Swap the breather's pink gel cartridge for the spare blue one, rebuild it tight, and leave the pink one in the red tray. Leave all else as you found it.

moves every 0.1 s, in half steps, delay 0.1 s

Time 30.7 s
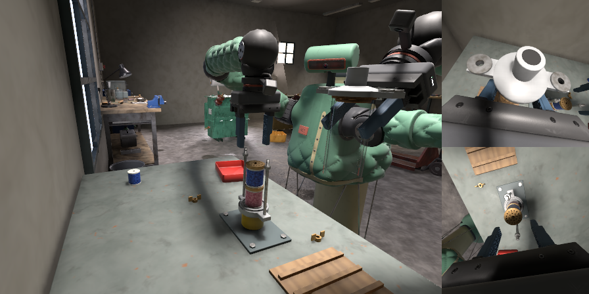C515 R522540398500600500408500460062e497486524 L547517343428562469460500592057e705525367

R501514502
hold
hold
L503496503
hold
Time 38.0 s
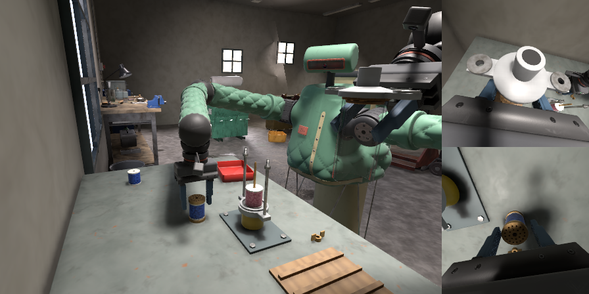C515 R483577409500600500408500461062e480509535 L548517342428562468460500592057e706526367

R513382499e522454486
R523386496e525458481
R533388492e530460477
R545392490e533462471
R555396487e538460470
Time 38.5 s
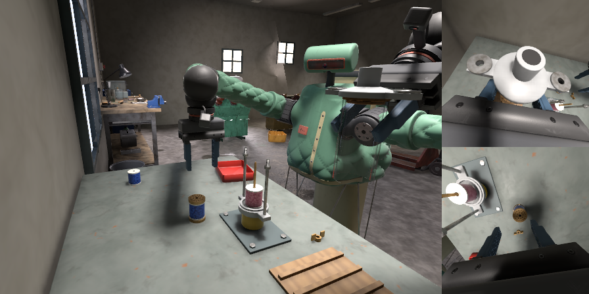C515 R490551407500600500408500461062e486495534 L548517341428562468460500592057e706526368

R573418484e540466460
R592442478e542476453
R604468473e541488449
R605494472499498498500e538500446
R592528475
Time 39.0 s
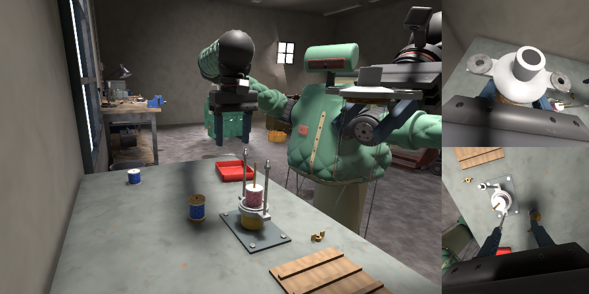C515 R513538400500600500408500460062e495486527 L548517341428562468460500592057e706526367

R568560484
R536588493
R513600499
R501594504
R500570503
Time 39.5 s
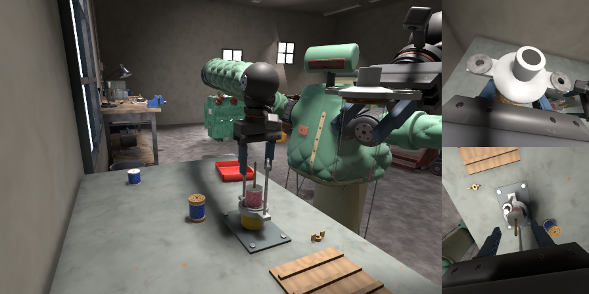C515 R522560398501600500408501460062e494495522 L548517342428562468460500592057e706526367

R503550503
R503540503
R500522503
R500506503
hold
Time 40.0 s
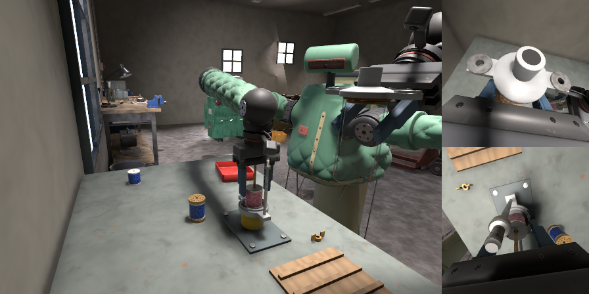C515 R522569398501600500408501460062e492500521 L548517341428562468460500592057e706526368

R501496504498500501478
hold
hold
R501496502
hold
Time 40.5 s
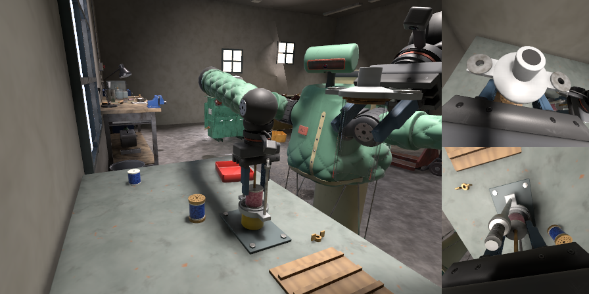C515 R522569398500600500408500460044e492500521 L548517341428562468460500592057e706526367

hold
R500496503500500500495
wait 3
R503468503
R503438503e516478488
R501408504
